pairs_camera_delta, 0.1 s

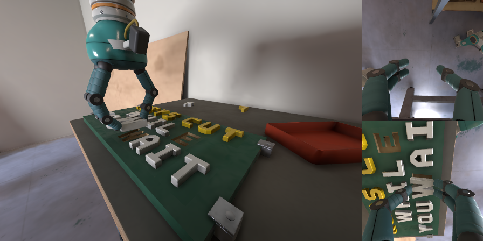R -100 -7 237, 0 94 34, -70 24 -68, 42, tips 0 -30 145, 12 29 147, -12 30 146. L -547 -113 244, 0 94 35, 70 25 -67, 56, tips 0 37 145, 12 -35 147, -12 -36 146. Base. Camera 130, 0 -94 -34

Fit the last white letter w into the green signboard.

R: position x=+1 y=+8 z=+2 rotation rx=+0.0 ry=-0.2 rz=+0.5 grip=-15 thumb thumb_x=+0 thumb_y=+13 thumb_z=-3 index index_x=+0 index_y=-11 index_z=-2 middle middle_x=+0 middle_y=-10 middle_z=-2 | L: position x=+0 y=+0 z=+0 grip=-1 thumb thumb_x=+0 thumb_y=+0 thumb_z=+0 index index_x=+0 index_y=-1 index_z=+0 middle middle_x=+0 middle_y=+0 middle_z=+0 | base forward=+0 left=+0 turn_left=+0.0
